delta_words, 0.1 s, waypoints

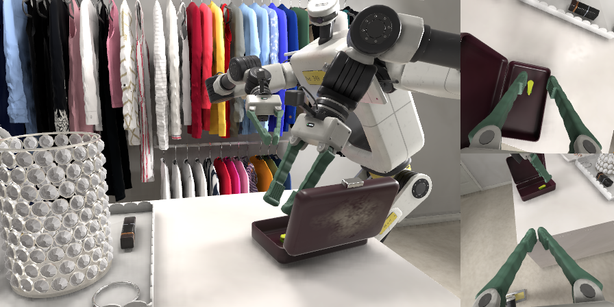R 109 156 881, 9 57 -81, -99 -1 -11, 4. L 91 210 555, -48 85 -23, -43 1 90, 42. Camera 1193, 0 22 98, 100 0 0

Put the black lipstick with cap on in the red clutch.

R right 0 open 3 L left 83 up 6 near 1 tipnear 3 cw 2 tipleft 2 open 20
